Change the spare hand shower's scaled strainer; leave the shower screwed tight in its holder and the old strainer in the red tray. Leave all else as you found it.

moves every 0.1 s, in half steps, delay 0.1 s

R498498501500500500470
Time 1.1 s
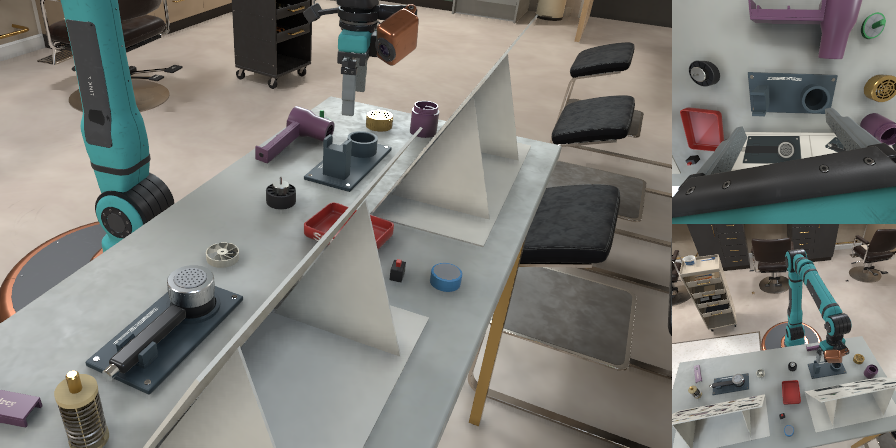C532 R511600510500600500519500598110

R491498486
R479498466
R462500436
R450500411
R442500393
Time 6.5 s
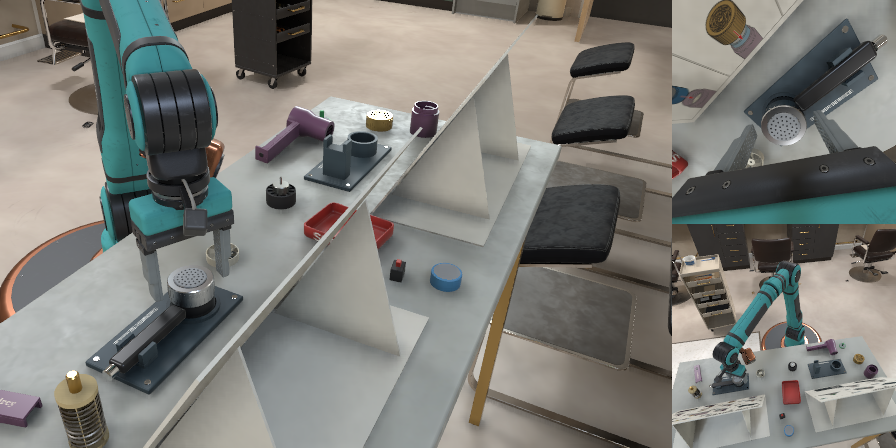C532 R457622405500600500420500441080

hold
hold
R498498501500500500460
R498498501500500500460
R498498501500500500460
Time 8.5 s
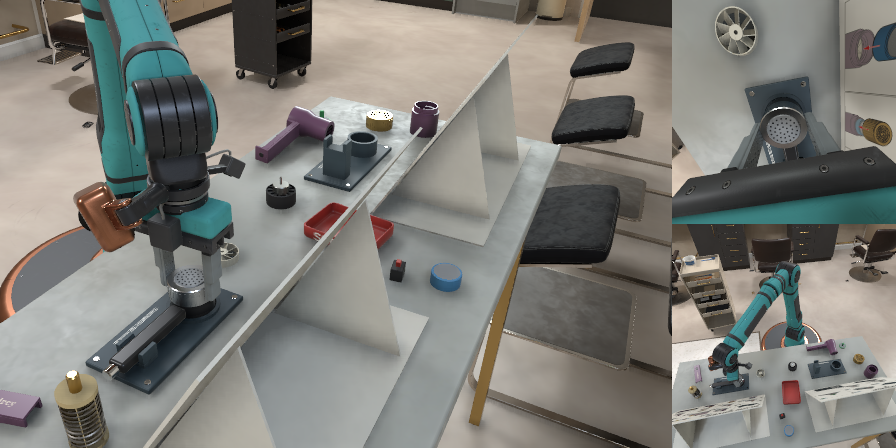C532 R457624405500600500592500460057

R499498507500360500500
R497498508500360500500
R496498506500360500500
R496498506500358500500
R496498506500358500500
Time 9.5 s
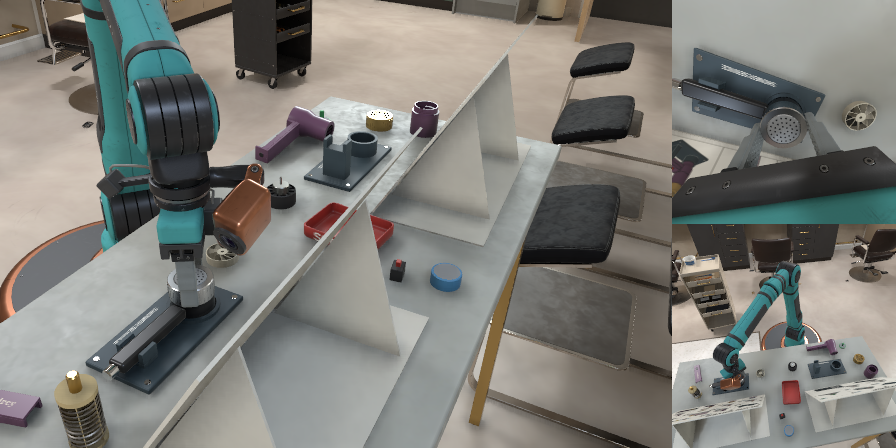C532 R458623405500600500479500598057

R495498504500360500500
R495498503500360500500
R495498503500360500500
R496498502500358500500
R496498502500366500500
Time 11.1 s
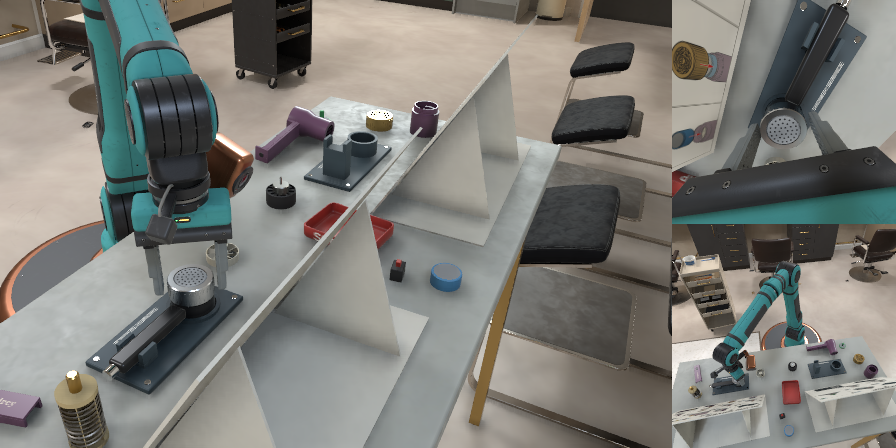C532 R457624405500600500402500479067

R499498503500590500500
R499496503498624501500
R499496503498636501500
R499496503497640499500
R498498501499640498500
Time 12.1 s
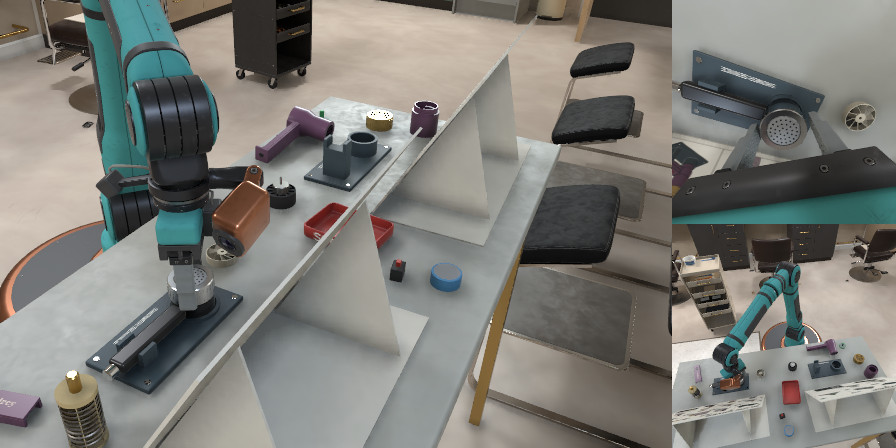C532 R457624405500600501500499600067

R499496503498640501500
R499498503498640501500
R499498503498640501500
R498498501500638500500
R498496501500638500500
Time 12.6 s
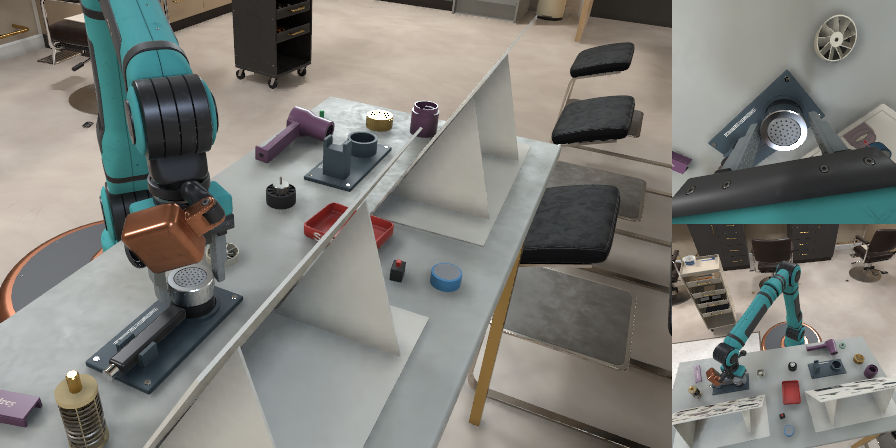C532 R457624405500600500587500550067

R498496501500640500500
R499496503498640501500
R499498503498640501500
R499498503500638500500
R499498503500640500500
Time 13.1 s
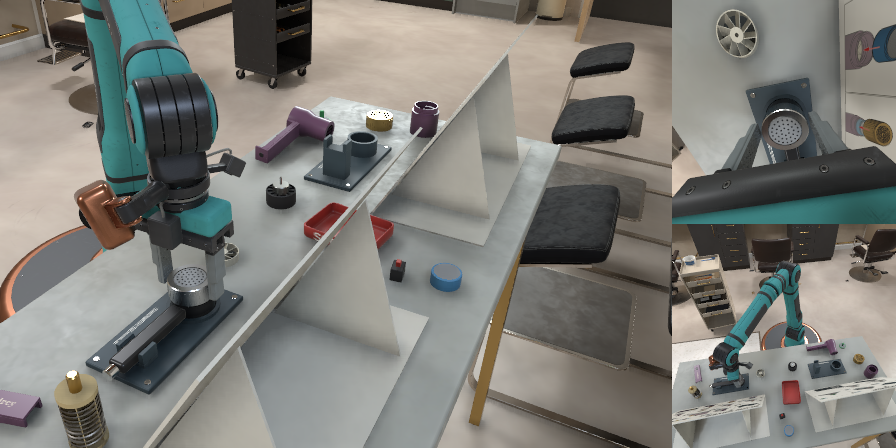C532 R457623405500600500591500459067

R498498501500640500500
R499496503500640500500
R499496503500632500500
R499496503502592499500
R498498501502548499500
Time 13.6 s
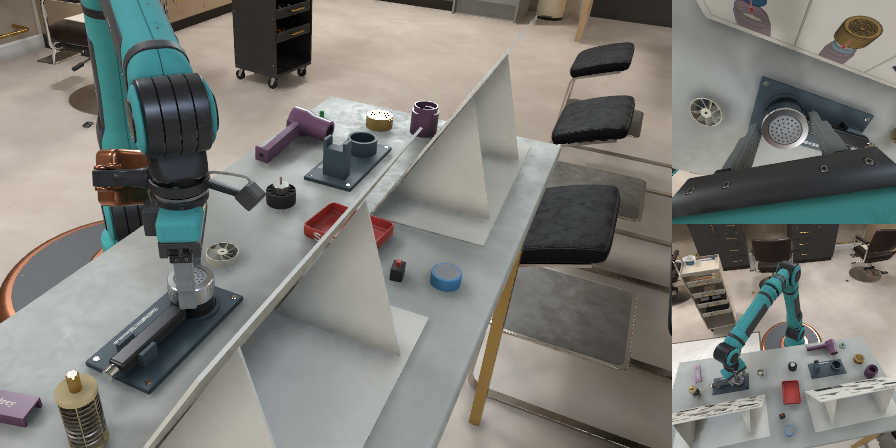C532 R457623405500600499502499400067

R498498501
hold
hold
R499496503500500500460
R499498503500500500460
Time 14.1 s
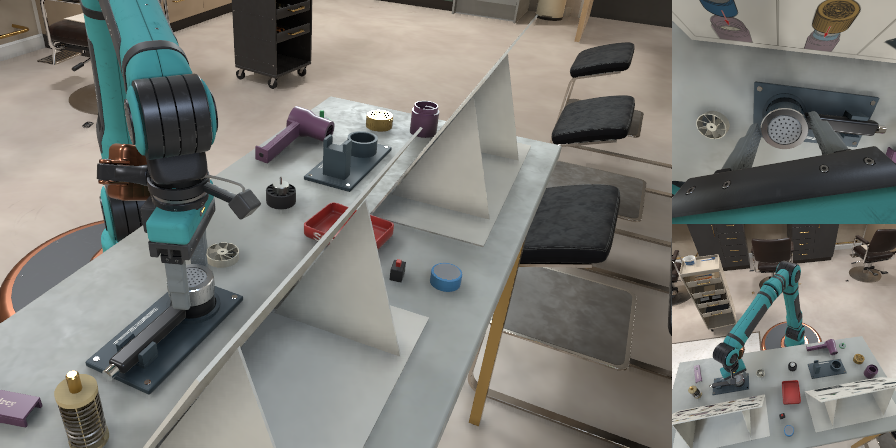C532 R457624405500600500490500400065

R499498503500500500460
R499498503500500500490
R499498503500492500490
R499498503500452500490
R498498501500408500500
R498498501500374500500
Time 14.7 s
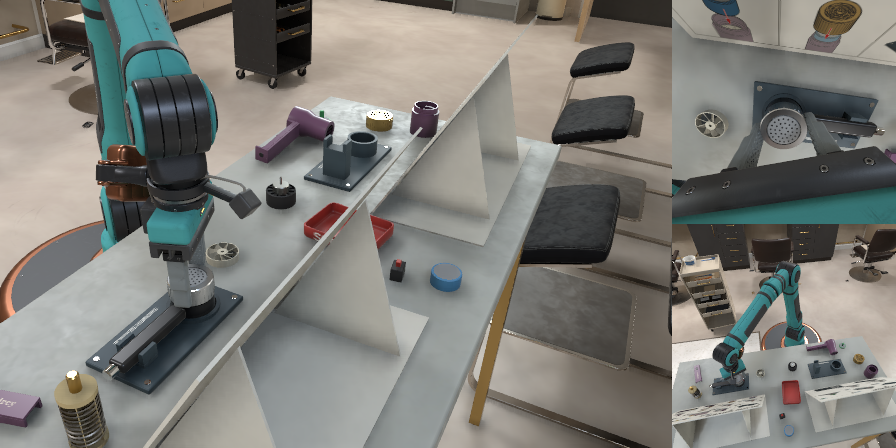C532 R457624405500600500497500400057

R498496501500362500500
R499496503500360500500
R499496503500360500500
R499498503500360500500
R499498503500360500500
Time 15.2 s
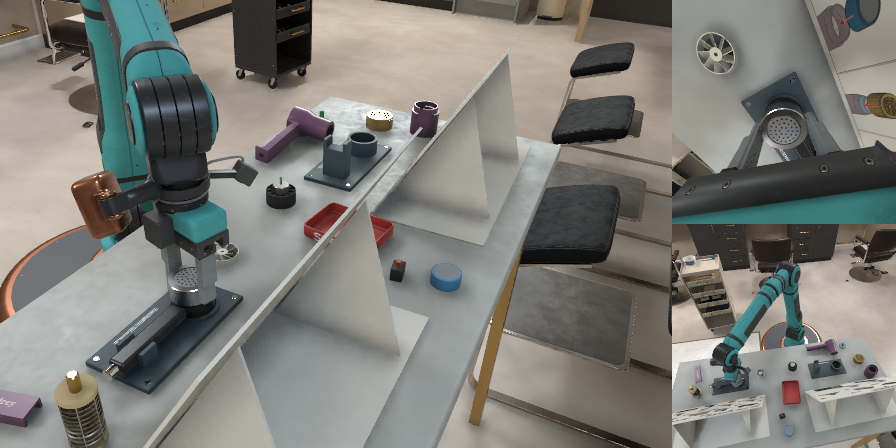C532 R457623405500600500582500442057

R499496503500360500500
R497496504500362500500
R497496504500362500500
R497496504500360500500
R497498504500360500500
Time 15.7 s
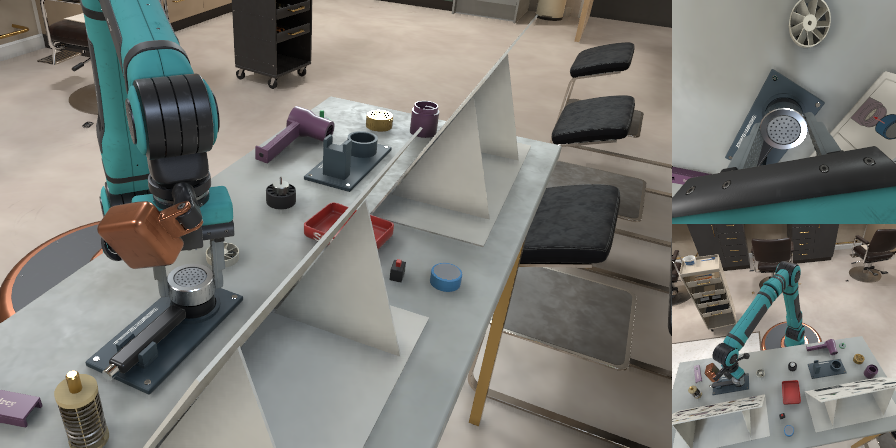C532 R458623405500600500595500532057

R497498504500360500500
R496496502500360500500
R496496502500360500500
R496496502500360500500
R496496502500360500500
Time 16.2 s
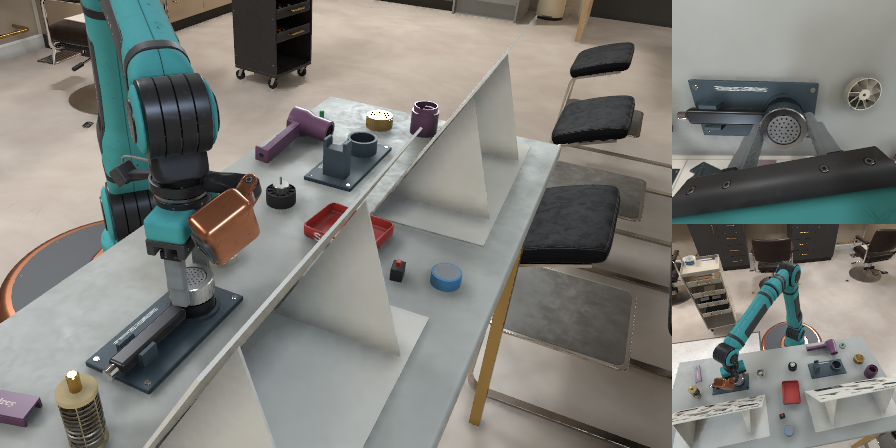C532 R458623405500600500509500600057

R496498502500360500500
R496498502500360500500
R496496502500362500500
R496496502500362500500
R498496501500360500500
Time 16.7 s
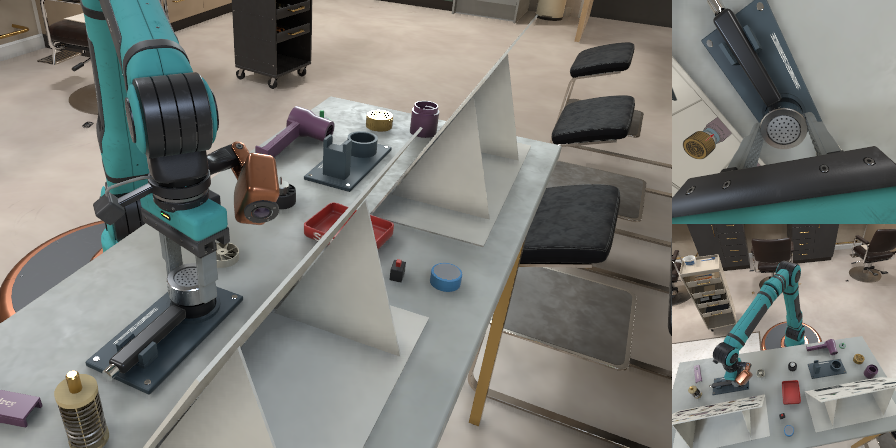C532 R458623405500600500418500558057

R498498501500368500500
R498498501500406500500
R498498501500452500500
hold
hold
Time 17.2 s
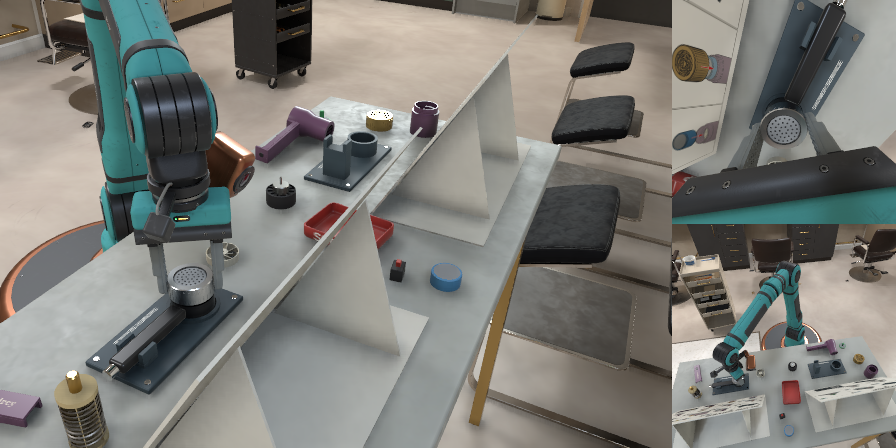C532 R457623405500600500402500480057

hold
R498498501500500500510
hold
hold
hold
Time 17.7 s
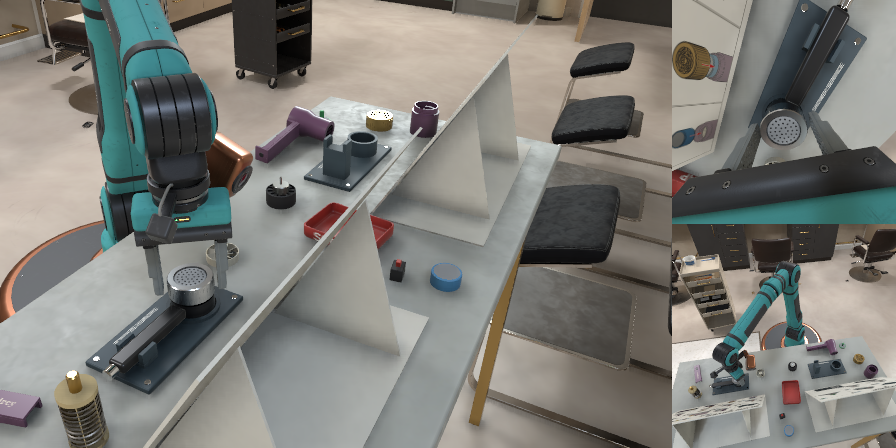C532 R457623405500600500402500478067

R498496501500508500500
R498496501500548500500
R498496501500592500500
R499496503500626500500
R499496503500636500500
R499498503500640500500
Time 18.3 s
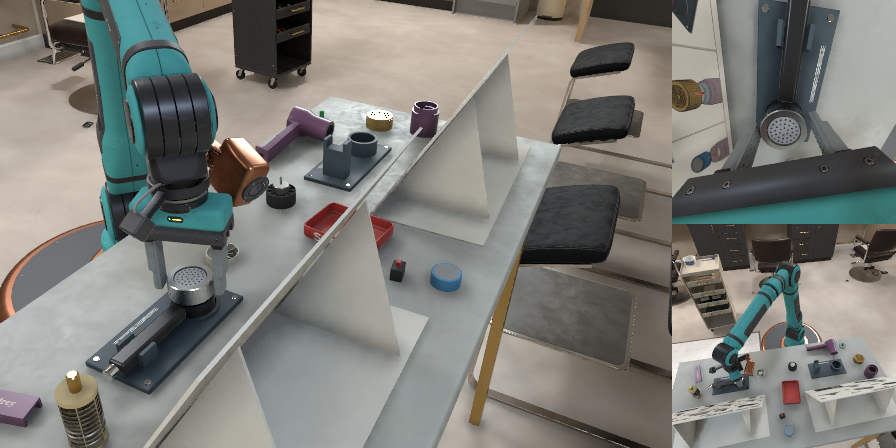C532 R457623405500600500401500511067

R497498504500640500500
R497498504498640501500
R497496504498640501500
R499496503498640501500
R499496503499640498500
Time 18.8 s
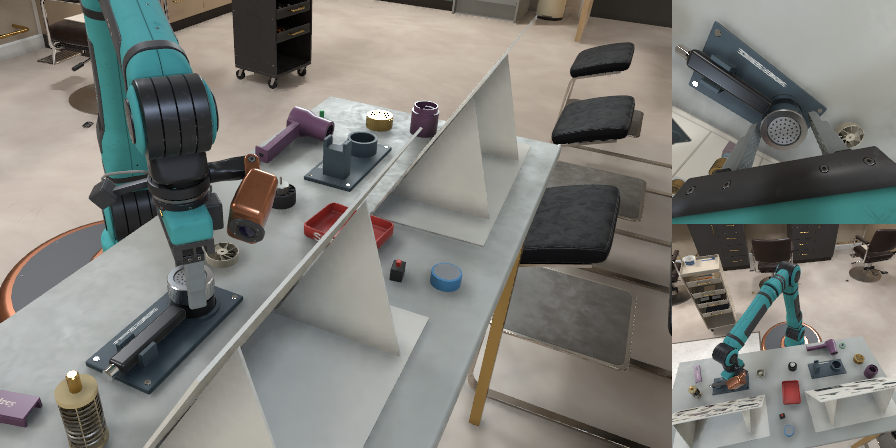C532 R457623405499600500469499595067

R498498501499640498500
R498498501498640501500
R498498501498638501500
R499496503498638501500
R499496503500638500500
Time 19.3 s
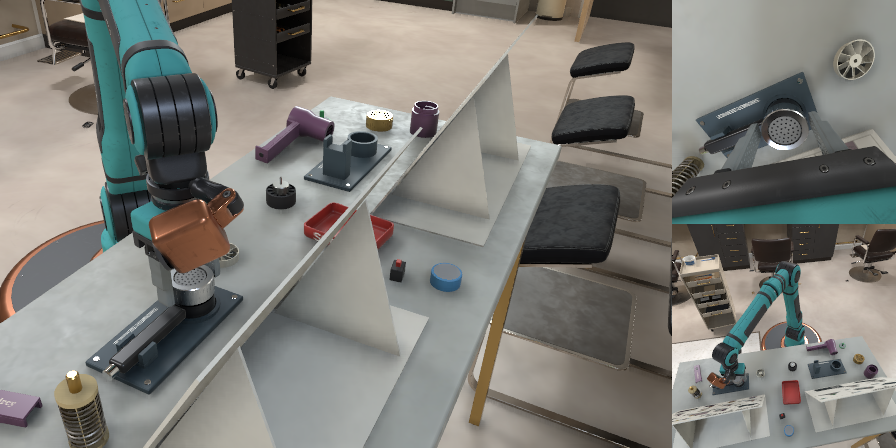C532 R457623405500600500567500574067

R499496503500640500500
R498498501500640500500
R499498503500640500500
R499496503500640500500
R499498503500640500500
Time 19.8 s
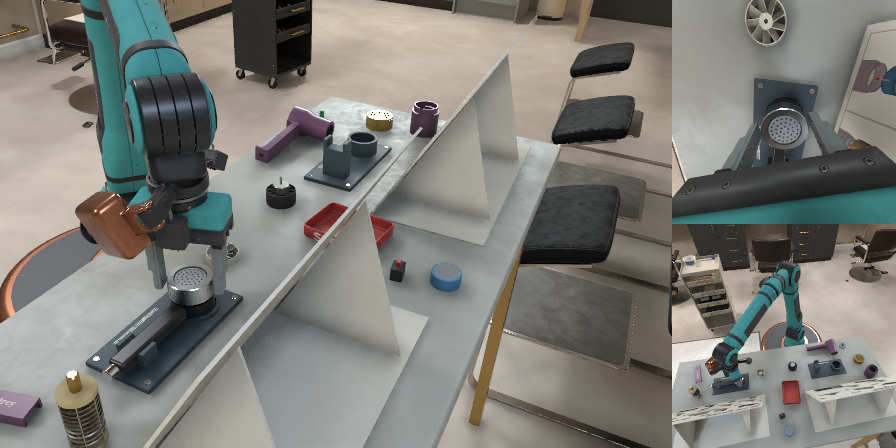C532 R457623405500600500598500479067

R498498501501640502500
R498498501501640502500
R498496501500640500500
R499496503500632500500
R499496503500592500500
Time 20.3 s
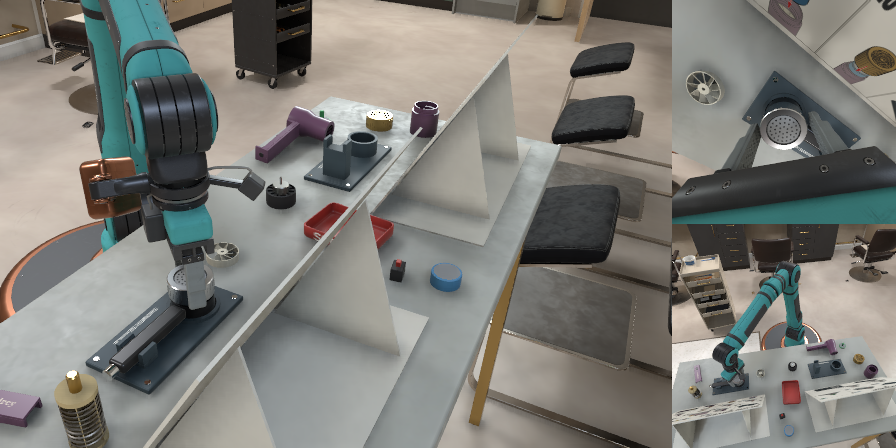C532 R457623405500600500531500405067

R499498503500548500500
hold
hold
hold
R499496503500498500460
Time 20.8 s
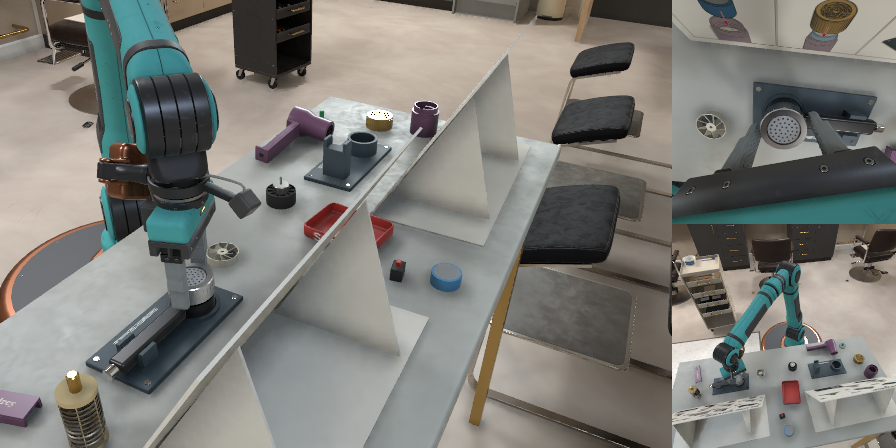C532 R457623405500600500490500401067

R499496503500500500460
R499496503500500500460
R498498501500500500490
R498498501500492500490
R499496503500454500490
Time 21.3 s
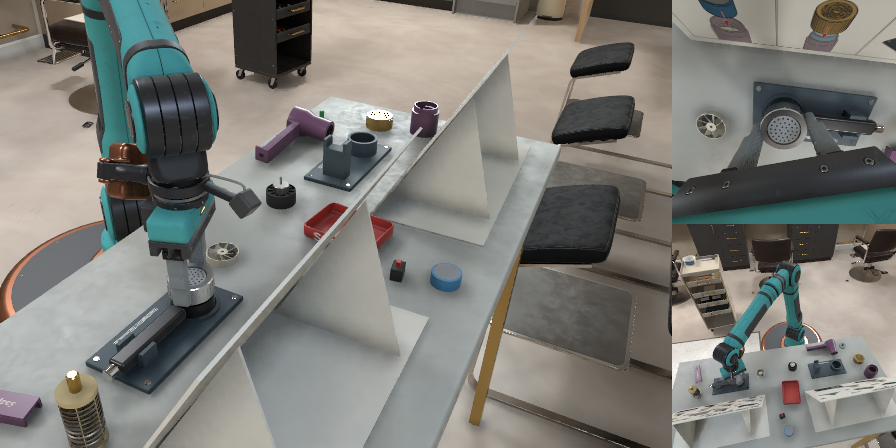C532 R457623405500600500490500400057

R499496503500408500500
R499496503500374500500
R499496503500362500500
R499496503500362500500
R499496503500360500500
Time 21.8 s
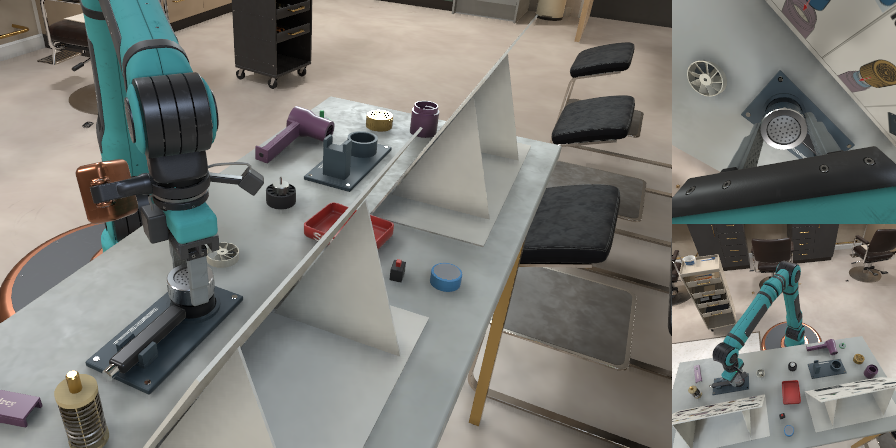C532 R457623405500600500560500420057

R499496503500360500500
R499496503500360500500
R497496504500360500500
R497496504500360500500
R497496504500360500500
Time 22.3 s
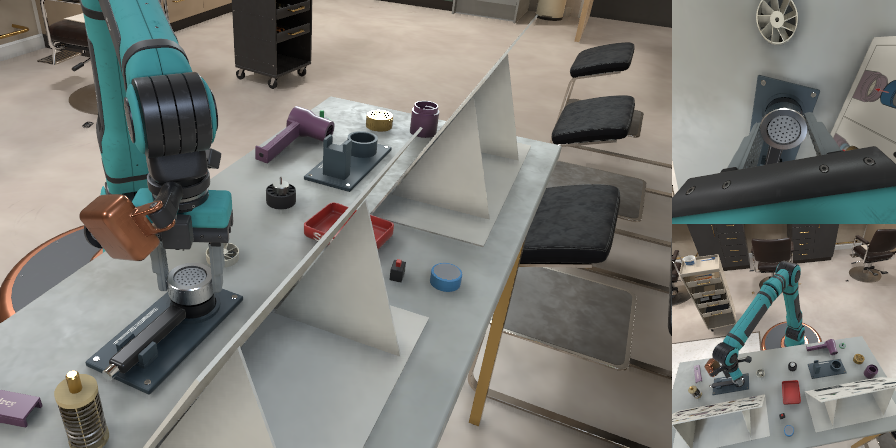C532 R457623405500600500599500512057

R497496504500360500500
R497496504500360500500
R497496504500360500500
R497496504500362500500
R496496502498362501500
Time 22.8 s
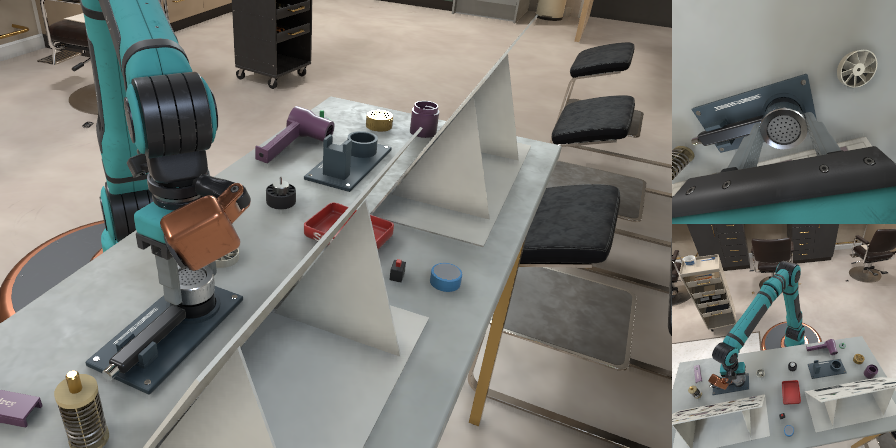C532 R458623405500600500539500592057

R496496502498360501500
R496496502500360500500
R496496502500360500500
R496496502498360501500
R496496502498360501500
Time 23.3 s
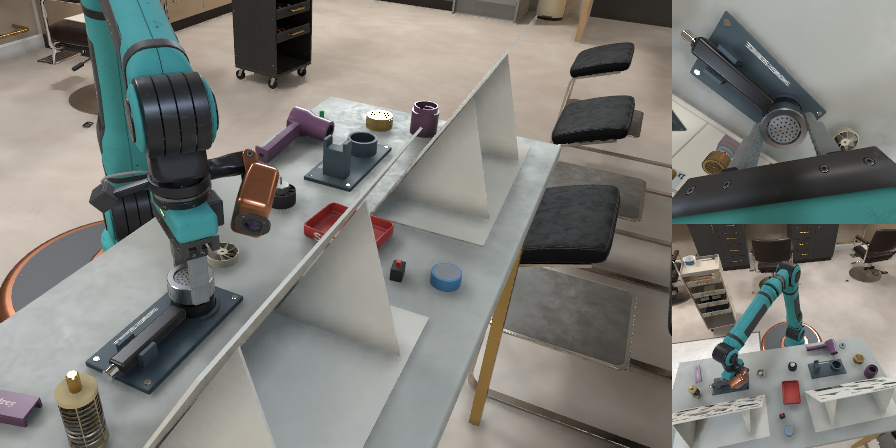C532 R458623405500600500441500580057

R496496502500360500500
R498496501500360500500
R498496501500368500500
R498492501500408500500
R498490501500452500500
